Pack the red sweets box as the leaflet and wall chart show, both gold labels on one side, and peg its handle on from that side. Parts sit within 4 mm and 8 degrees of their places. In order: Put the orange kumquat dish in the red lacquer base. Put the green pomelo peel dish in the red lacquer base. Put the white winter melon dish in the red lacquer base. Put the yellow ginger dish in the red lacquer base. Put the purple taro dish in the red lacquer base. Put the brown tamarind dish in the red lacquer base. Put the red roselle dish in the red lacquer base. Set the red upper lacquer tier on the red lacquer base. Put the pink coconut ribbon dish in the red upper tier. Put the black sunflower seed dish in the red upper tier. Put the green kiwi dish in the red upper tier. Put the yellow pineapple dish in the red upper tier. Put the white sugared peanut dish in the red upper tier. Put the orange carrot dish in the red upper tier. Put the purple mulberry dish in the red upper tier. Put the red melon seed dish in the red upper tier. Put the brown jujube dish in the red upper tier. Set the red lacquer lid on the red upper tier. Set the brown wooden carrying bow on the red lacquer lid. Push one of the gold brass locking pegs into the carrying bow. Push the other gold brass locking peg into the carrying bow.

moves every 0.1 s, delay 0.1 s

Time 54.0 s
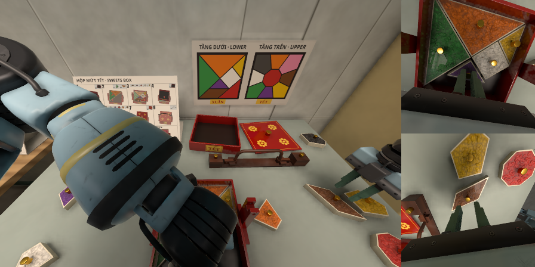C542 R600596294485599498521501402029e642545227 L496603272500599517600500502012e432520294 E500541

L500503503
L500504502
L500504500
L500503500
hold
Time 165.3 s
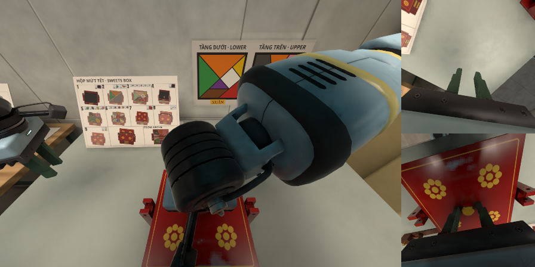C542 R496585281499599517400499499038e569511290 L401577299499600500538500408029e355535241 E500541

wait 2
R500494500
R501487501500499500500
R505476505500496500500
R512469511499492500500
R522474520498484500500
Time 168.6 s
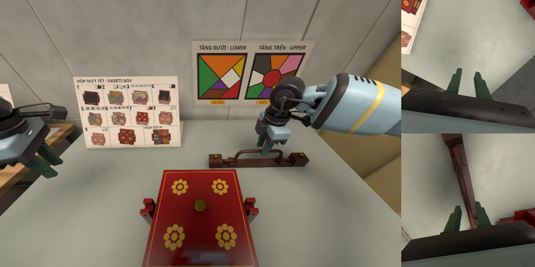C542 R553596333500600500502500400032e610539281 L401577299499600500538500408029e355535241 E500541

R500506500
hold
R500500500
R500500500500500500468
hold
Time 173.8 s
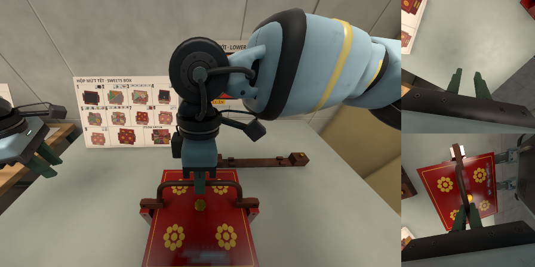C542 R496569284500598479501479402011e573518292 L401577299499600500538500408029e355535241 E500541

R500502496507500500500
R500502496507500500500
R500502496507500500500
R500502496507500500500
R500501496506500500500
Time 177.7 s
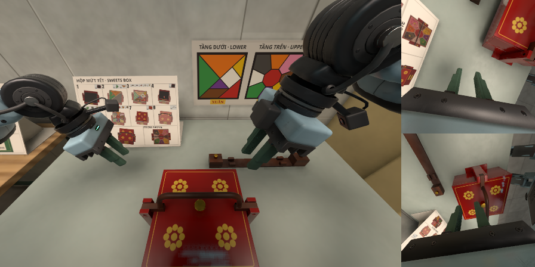C542 R527558297468595500504501400029e617527272 L445582314539592506517500401029e367535263 E500542

R547499525499499510500e531518470 L556506517502508484500
R547499525500499510500 L555505518502508484500
R547499524500499510500 L555505517501508484500
R547502524499498510500 L555505516501507484500e527519526
R546505525499498510500 L554505517501507484500e531521526
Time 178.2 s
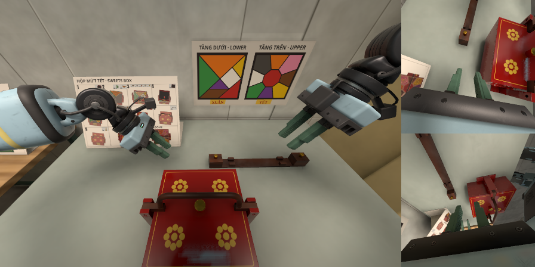C542 R552558310450587498506501400029e630537258 L475585323564577501501500400029e380543278 E500541

R546511524499499510500 L554507517500508484500e535527525
R544517522499499510500 L551511516499508485500e537532522
R541524521499499511500 L543520513499506487500e533533516
R537531520499499511500 L533527509499504490500
R533536518500499510500 L518525506500502494500
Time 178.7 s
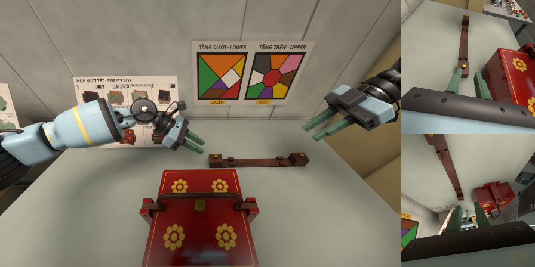C542 R576566322434575494509500400029e633544253 L500592331581558490488500401029e398559289 E500541

R531539516500499510500 L507518503
R529541515499499510500 L501509501
R528541515499499510500
R527539514499499509500e487515520 L500501500
R525535513499499508500
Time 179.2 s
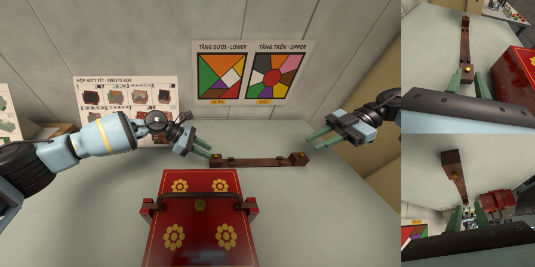C542 R593587330421561491511501401029e630554259 L504598332583556490487501401029e400562289 E500541

R518526510500499506500
R511517506500499503500
R505507503500500501500
hold
hold
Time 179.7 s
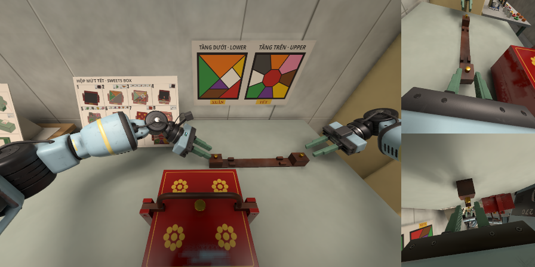C542 R600597334416554490512501401029e624558266 L504599332582556490487501401029e400563289 E500541

hold
R496502499500500500497 L503502499500500499497
R492505498 L508505499500500499496
R489508498 L512508499
R487508499 L513509499
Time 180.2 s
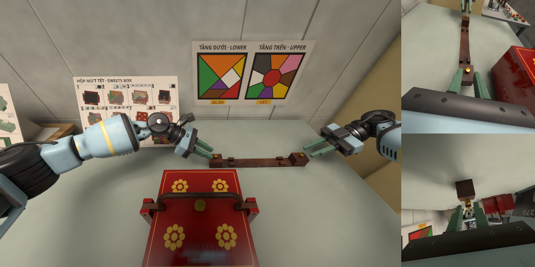C542 R597599333416554490512501401026e625559265 L507601332583555490487501401025e402564289 E500541

R488507499 L512508498
R492505498 L509505499
R496503499 L504503499
hold
hold
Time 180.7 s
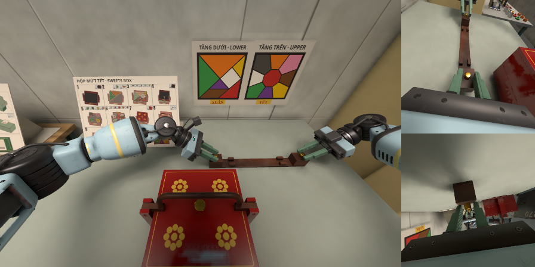C542 R593602333416554490512501401026e626560263 L511603331583555490487501401025e405566290 E500541

hold
R500500500500500500474 L500500500500500500475
hold
hold
hold
hold
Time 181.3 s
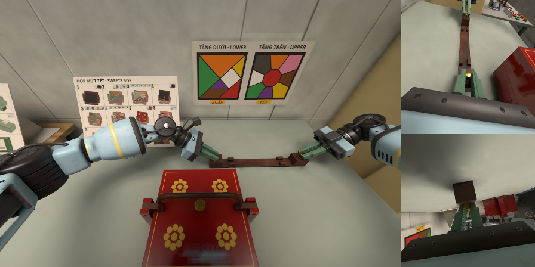C542 R593602333416554490512501401012e626560263 L510603331583555490487501401013e405566290 E500541

hold
R500494500 L500494500
R500487500 L500487500
R500479500 L500479500
R499475500501499499500 L499475500502501501500
R494474498509498495500 L493473498509502505500
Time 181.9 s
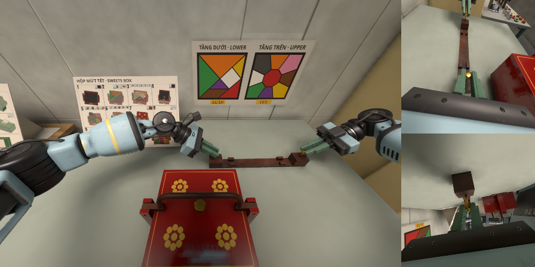C542 R593594333417555490513501401012e627557262 L510595331583555490487502401013e404561291 E500541

R487475494517496491500 L485474495517504509500
R478480491522495488500 L475481492522505512500
R471486490525495487500 L466487491525506514500e471463488
R466491488527494488500e515489471 L461492491527506513500e467468483
R464492487528493490500 L459493490528507511500e463476477
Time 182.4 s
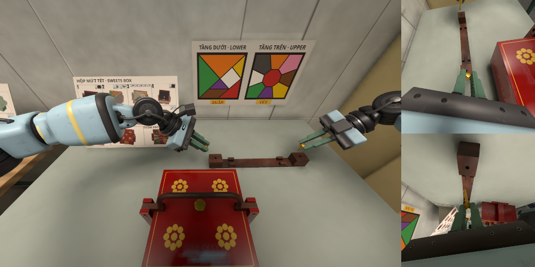C542 R580584329431571510525537410012e636550248 L496585327569572510474537411013e391543286 E500541

R463493487529492492500 L458494489529509508500e461486472
R463495487530490494500 L459494489529511506500
R464497487530489495500 L459496490529511504500
R465498488530489496500 L459497490529511503500
R464498489530490496500 L458498490529511503500
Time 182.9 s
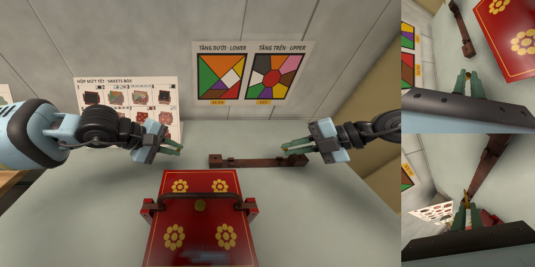C542 R561583322435566537545573448012e640549238 L474583322566566536455573449013e370542268 E500541

R464499489529490496500 L458499490529511504500
R465500489528490496500 L460500491528509505500
R469501490525491496500 L463501492525508505500
R476501493519494497500 L472502494519506504500
R484501495513496498500 L482502497512504502500
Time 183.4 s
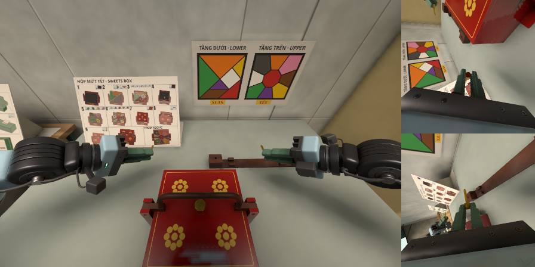C542 R544582317432549554556583495012e640552237 L454583317568551553443582495013e355547243 E500541

R493500498506498499500 L492500499506502501500
R498500500
hold
hold
hold
B494500500
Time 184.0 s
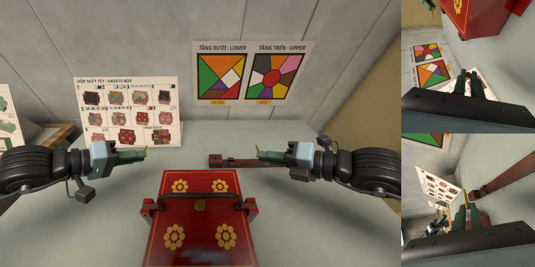C542 R542582316431547556556583500012e640553238 L452583316568548554442581501013e354547240 E500541

B483500500
R500499498501500500500 B469500501
B456500501
B446500501
B440501501
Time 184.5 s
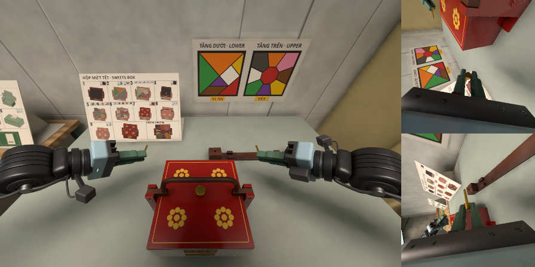C542 R542583316431547556557583500012e640553234 L452583316569548554442581501013e354547236 E500542

B438501501
B440500501
B447500501
R501501501 B456500501
B467500500
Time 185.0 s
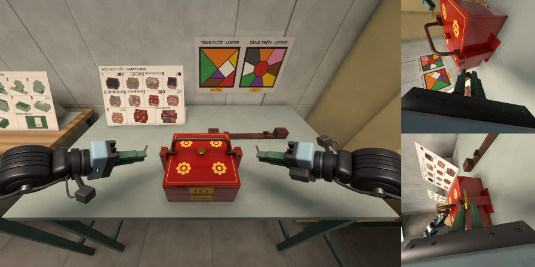C542 R542582317431546556556583501012e639553236 L452583316568548555442581501013e354547238 E500541

B480500500
hold
L500502503
hold
hold
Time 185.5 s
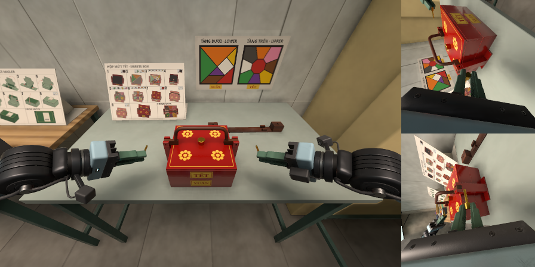C542 R542583316431547556557582500012e640553237 L452583316568549554442581500013e354547240 E500541

hold
hold
hold
R499494499 L504500499
R496489497 L509500495
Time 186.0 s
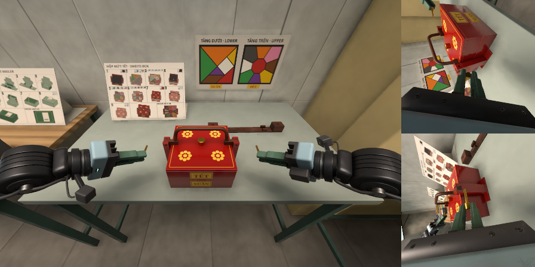C542 R542582316431547556557582500012e640552238 L452583316568548555442581500013e354547240 E500541

R486494491 L518503490
R474504487 L526506489
R467512494 L530506496
R468515505 L527504506500499499500
R478511512 L516502511
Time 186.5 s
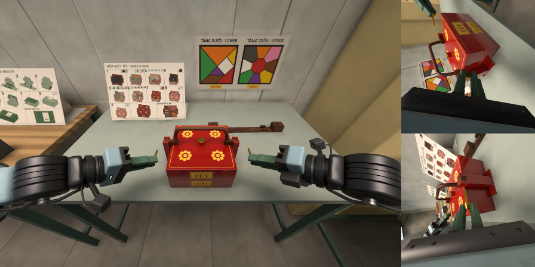C542 R530583313431547556557583501012e635559248 L464585314568548555442582501013e359552251 E500541

R491504512 L505501511
R498500507
L500500502
hold
L500500500
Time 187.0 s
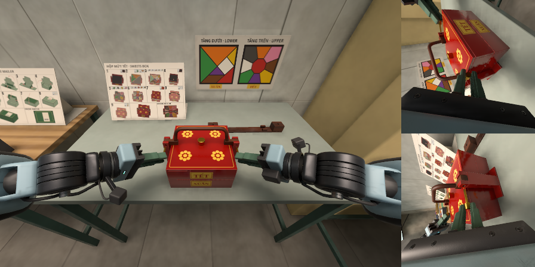C542 R526585317431547556556583501012e633561252 L466586317568548555443582500013e360552254 E500541

hold
hold
hold
L500500501
L500500504
L500500505501500501500
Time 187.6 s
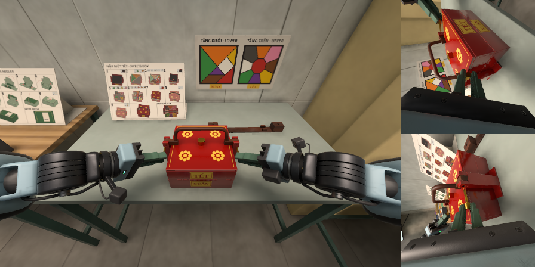C542 R526585317431547556556583501012e633561252 L466586318568548555443582500013e361552254 E500541

L500500505
L500500506500500500500
L500500506
L500500506e502494504
L500500505e503496504
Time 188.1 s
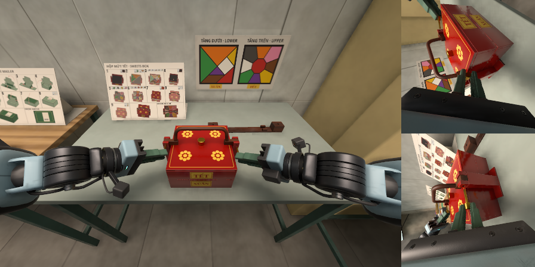C542 R526585317431547556556583500012e633561252 L466586321568548556442582501013e362551256 E500541

L500500506
L500501506
L500500506
L500500506
L500500506
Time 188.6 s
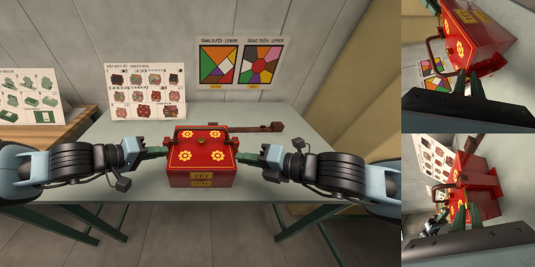C542 R526585317431547556556583501012e633561252 L466586324568548555442582501013e362551257 E500541

L500500505
L500500505
L500500506
L500500506
L500500505
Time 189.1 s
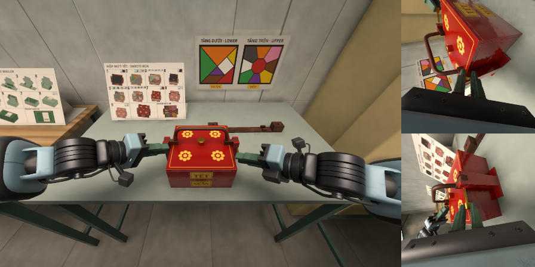C542 R526585317431547556556583500012e633561252 L466586327568548555442582500013e363550259 E500541

L500500504
hold
L500500500500500500500
hold
hold
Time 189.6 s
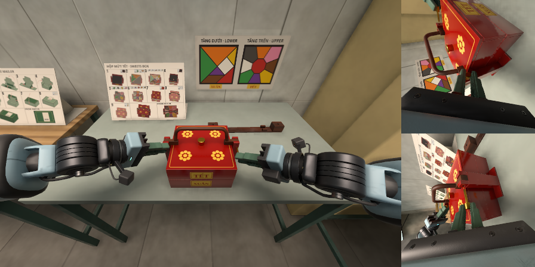C542 R526585317431547556556583501012e633561252 L466586327568548555442582501013e363550259 E500541

hold
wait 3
R500500502500499500500
R500499504500498500500
R500500505
R500500505499499500500
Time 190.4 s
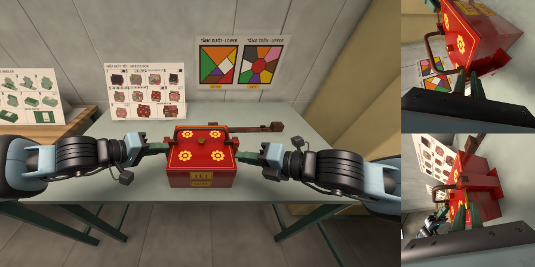C542 R526585319430547555557582501012e633560252 L466586327568548555442582501013e363550259 E500541

R500500505
R501500506
R501500506
R500500506
R500500505
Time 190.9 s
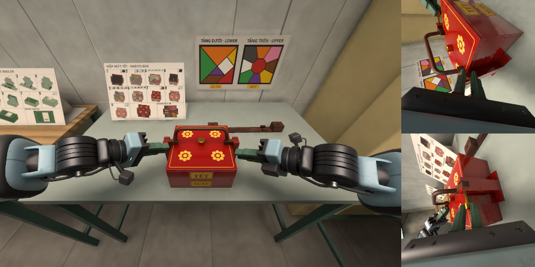C542 R526585322430547554556583501012e632560254 L467586327568548555442582501013e363550259 E500541

R500500505
R500500506
R500500506
R500500506
R500500506
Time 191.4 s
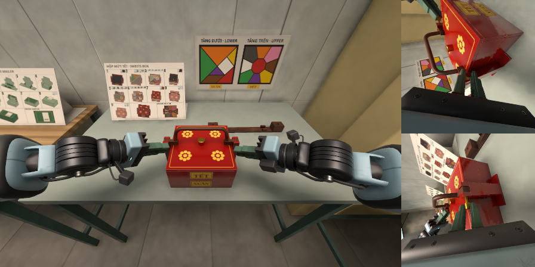C542 R526585325430547554556583501012e631560255 L467586327568548555442582501013e363550259 E500541

R500500506
R500500506
R500500505
R500500504
R500500503
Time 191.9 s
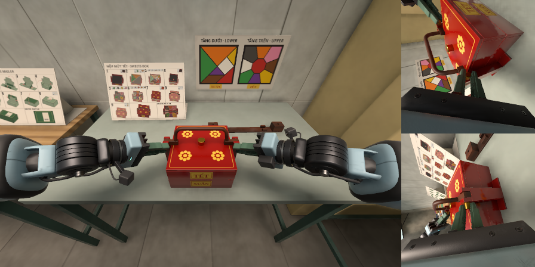C542 R526585327430547554556583501012e630560257 L467586327568548555442582501013e363550259 E500541

hold
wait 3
R500500500
hold
hold
hold
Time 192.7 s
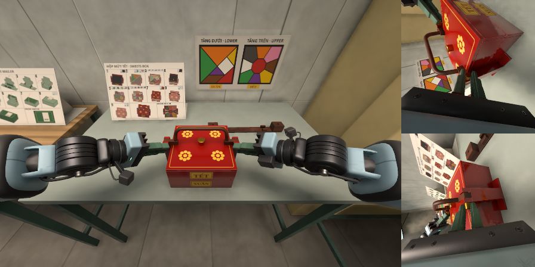C542 R526585327430547554556583501012e630560257 L467586327568548555442582501013e363550259 E500541

R500500501500500500513 L500500501500500500513
hold
R500500500
hold
hold
hold
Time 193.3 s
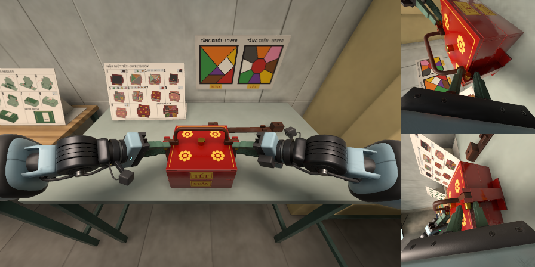C542 R526585327430547554556583501025e630560257 L467586327568548555442582500026e363550259 E500541

R502499496 L498499495
R506496491 L494496490
R517489487 L484490486
R528482487 L473482487
R536476490 L464477490
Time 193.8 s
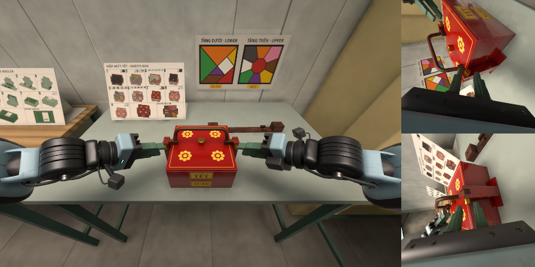C542 R533581323430547554556583501025e635556249 L460582322568548555442582500026e359547251 E500541

R540474494 L459474494
R539475496 L460475496
R535478496 L465478497
R525484498 L475484498
R515490499 L485489499
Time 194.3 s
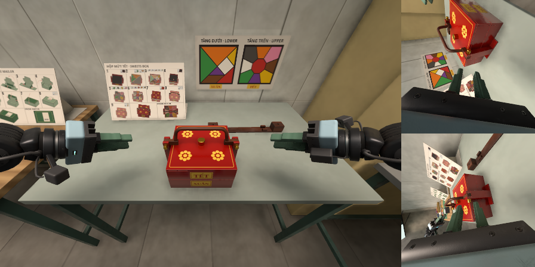C542 R552568320430547554556583501025e641548233 L441570320569548555442582501026e352544233 E500541

R507496500500500500500 L493496500
L498499500
hold
hold
hold
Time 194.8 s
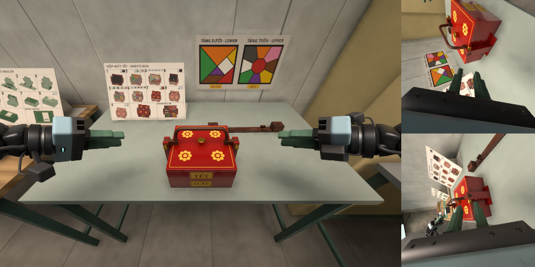C542 R554567320430547554556583501025e642548231 L439569319569548555442582500026e352544231 E500541

hold
hold
hold
hold
hold
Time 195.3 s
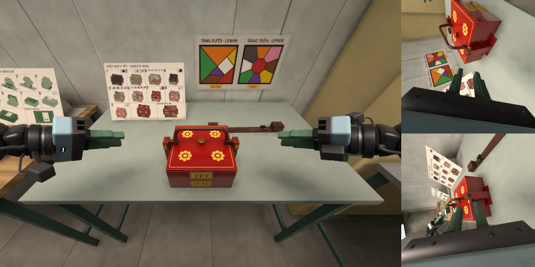C542 R554567320430547554556583501025e642548231 L439569319569548554442582500026e352544231 E500541

done
